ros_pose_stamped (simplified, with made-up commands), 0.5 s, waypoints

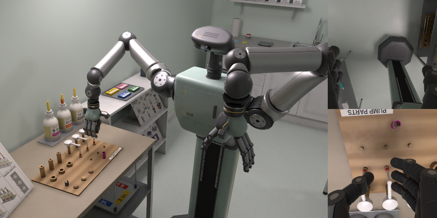R 248 -550 125, 4 1 -100, 97 25 4, 27, tips 0 -23 145, 23 22 147, 0 22 147, -23 21 147. L 425 233 420, 0 0 -100, 0 -100 0, 126, tips 0 76 145, 23 -74 147, 0 -74 147, -23 -74 147. Base. Camera 1174 481 940, -75 -49 -44, -56 82 5
right_pose: {position: {x: 0.2482, y: -0.5505, z: 0.1253}, orientation: {x: 0.611, y: 0.791, z: 0.016, w: 0.014}}
right_gripper: {position: 0.0271}
right_thumb: {thumb_x: 0.0000, thumb_y: -0.0230, thumb_z: 0.1453}
right_index: {index_x: 0.0230, index_y: 0.0216, index_z: 0.1465}
right_middle: {middle_x: 0.0000, middle_y: 0.0218, middle_z: 0.1470}
right_ring: {ring_x: -0.0230, ring_y: 0.0211, ring_z: 0.1468}
left_pose: {position: {x: 0.4249, y: 0.2334, z: 0.4204}, orientation: {x: -1.000, y: -0.001, z: 0.001, w: 0.000}}
left_gripper: {position: 0.1261}
left_thumb: {thumb_x: 0.0000, thumb_y: 0.0757, thumb_z: 0.1449}
left_index: {index_x: 0.0230, index_y: -0.0740, index_z: 0.1466}
left_middle: {middle_x: 0.0000, middle_y: -0.0740, middle_z: 0.1466}
left_ring: {ring_x: -0.0230, ring_y: -0.0740, ring_z: 0.1466}
base: {forward: 0.0000, left: 0.0000, turn_left: 0.000}

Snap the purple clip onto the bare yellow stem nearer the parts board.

right_pose: {position: {x: 0.2663, y: -0.4678, z: 0.0755}, orientation: {x: 0.611, y: 0.791, z: 0.015, w: 0.017}}
right_gripper: {position: 0.0273}
right_thumb: {thumb_x: 0.0000, thumb_y: -0.0223, thumb_z: 0.1452}
right_index: {index_x: 0.0230, index_y: 0.0214, index_z: 0.1473}
right_middle: {middle_x: 0.0000, middle_y: 0.0219, middle_z: 0.1470}
right_ring: {ring_x: -0.0230, ring_y: 0.0210, ring_z: 0.1469}
left_pose: {position: {x: 0.4247, y: 0.2333, z: 0.4204}, orientation: {x: -1.000, y: -0.001, z: 0.001, w: 0.000}}
